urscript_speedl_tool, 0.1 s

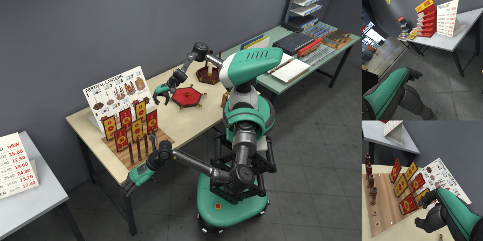R -84 1067 1250, 2 100 0, -98 2 21, 31, tips 15 24 125, 24 70 126, 6 69 126, -10 40 66, -22 39 59. L -143 992 644, -1 100 0, 93 1 36, 96, tips 15 12 123, 21 -106 124, 4 -106 125, -13 -107 122, -28 -104 102. Base. Camera 1323, 2 69 72, 100 -3 0

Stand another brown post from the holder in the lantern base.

speedl(in_tool([0.238, 0.030, 0.009, 0.00, 0.01, -0.18]), a=5) # right
rq_move(173) # right
set_thumb([0.000, 0.000, 0.000]) # right
set_index([0.000, 0.000, 0.000]) # right
set_middle([0.000, 0.000, 0.000]) # right
set_ring([0.000, 0.000, 0.000]) # right
set_little([0.000, 0.000, 0.000]) # right
speedl(in_tool([0.000, 0.000, 0.000, 0.00, 0.00, 0.00]), a=5) # left
rq_move(0) # left
set_thumb([0.000, 0.000, 0.000]) # left
set_index([0.000, 0.000, 0.000]) # left
set_middle([0.000, 0.000, 0.000]) # left
set_ring([0.000, 0.000, 0.000]) # left
set_little([0.000, 0.000, 0.000]) # left
set_base([0.000, 0.000, 0.00])
